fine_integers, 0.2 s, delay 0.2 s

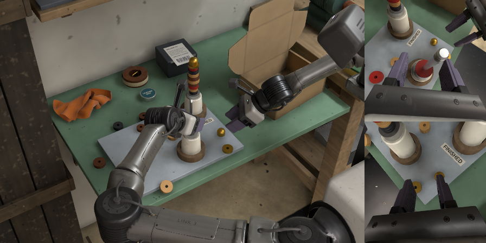R 573 5 902, 39 59 -71, 83 -56 0, 40. L 599 138 955, 34 -71 -62, -90 -43 0, 59. Base. Camera -318 708 1989, 62 -37 -69, -52 -85 -1
57267,536,90207,-23052,-12309,-9476,3987,59912,13773,95484,20844,-13250,10184,5861,0,0,0

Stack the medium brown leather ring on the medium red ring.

57256,558,90202,-23052,-12310,-9476,3987,59483,17465,96648,21643,-12483,10385,5862,-1,-13,0
